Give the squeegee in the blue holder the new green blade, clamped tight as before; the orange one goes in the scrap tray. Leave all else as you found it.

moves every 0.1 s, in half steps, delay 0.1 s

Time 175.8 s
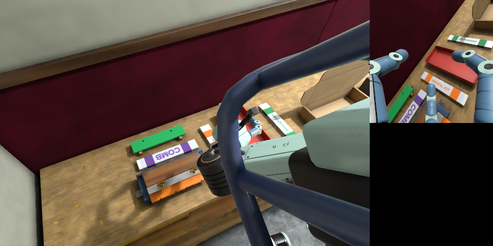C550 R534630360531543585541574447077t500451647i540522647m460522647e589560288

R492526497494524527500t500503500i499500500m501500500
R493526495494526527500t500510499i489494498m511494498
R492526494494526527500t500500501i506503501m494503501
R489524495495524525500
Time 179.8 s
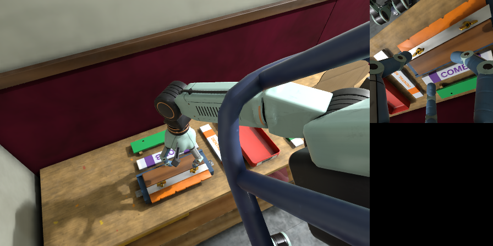C550 R495662349505600496420506559072t500456647i538522646m462522646e561571306

R507558500
R506554499500502500500
R503546499
R503536502
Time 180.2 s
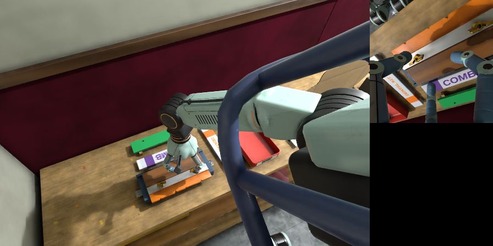C550 R496673349505600496420506559072t500456647i538522646m462522646e559573308

R510520517
R515506532
R505500539
R486498539
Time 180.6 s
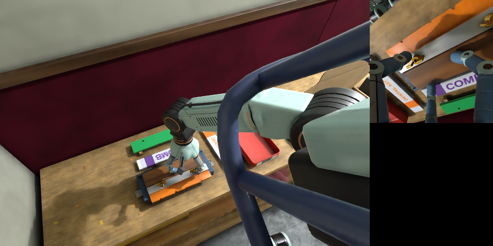C550 R498678352505600496420506560072t500456647i538522646m462522646e558575310

R469500527
R460500512t500504499
R464500490t500506499
R473500469
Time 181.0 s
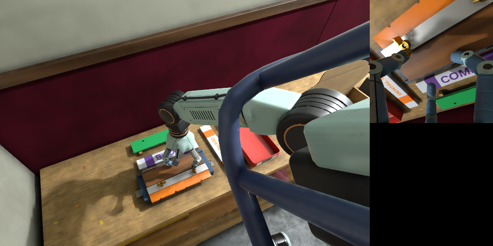C550 R493678358505600496420507560074t500453647i538522646m462522646e554579314

R492500458t500504500
R512500457
R529500469
R540500488t500497500
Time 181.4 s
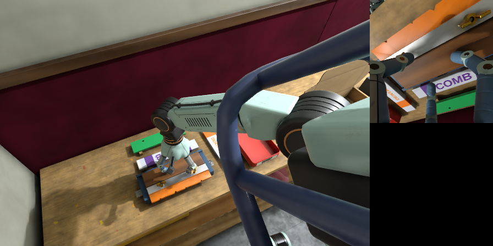C550 R491678350505600496420506559069t500461646i538522646m462522646e554577311

R538500512t500495500
R526500530
R507500539t500495501
R490500544
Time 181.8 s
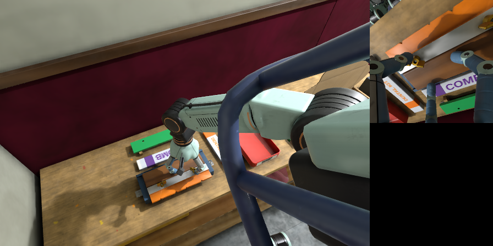C550 R498678351505600496420506560071t500457646i538522646m462522646e558574310

R472500534
R460500516t500503500
R461500493t500505500
R470500472t500506499
